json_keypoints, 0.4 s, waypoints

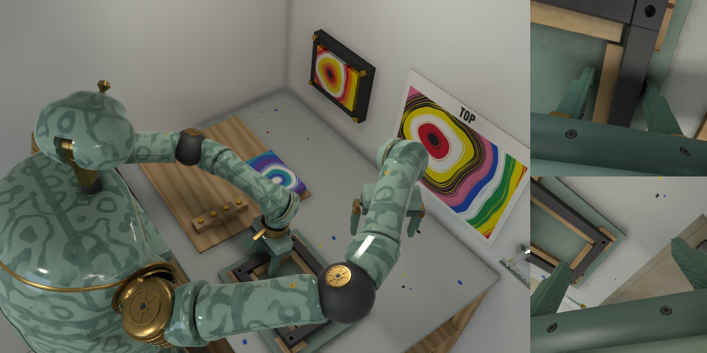R 557 -300 252, -1 0 -100, 78 -62 -1, 110. L 392 -103 33, -19 1 -98, 3 100 0, 52. Base. Camera -23 -673 1118, 40 55 -74, 81 -59 0
{"right": {"points": [558.6, -299.3, 372.2, 506.4, -259.4, 252.6, 608.2, -340.2, 251.8]}, "left": {"points": [414.7, -103.7, 150.6, 393.0, -66.7, 32.9, 390.5, -138.8, 32.8]}, "base": [0.0, 0.0, 0.000]}

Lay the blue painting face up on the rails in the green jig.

{"right": {"points": [558.9, -299.0, 372.2, 506.4, -259.3, 252.7, 608.4, -339.9, 251.8]}, "left": {"points": [415.3, -103.3, 153.7, 393.9, -66.5, 35.9, 391.3, -138.5, 35.9]}, "base": [0.0, 0.8, 0.001]}
